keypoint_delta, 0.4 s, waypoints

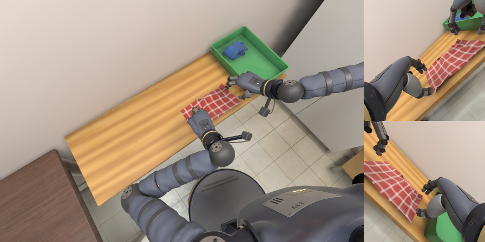R 216 678 379, -20 96 20, -74 -28 61, 50, tips 15 14 124, 24 80 125, 6 79 125, -10 40 66, -22 40 59. L 65 676 240, -12 96 26, 33 28 -90, 51, tips 15 -14 125, 24 -79 126, 6 -80 125, -10 -40 66, -22 -39 59. Base. Camera 751, -1 94 34, 100 1 0

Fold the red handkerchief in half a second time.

R478486532522496478517516464t500500500i500500500m500501500l501499501 L485488521512496470529518470t500500500m500500500r500500501l501500499 B500500499
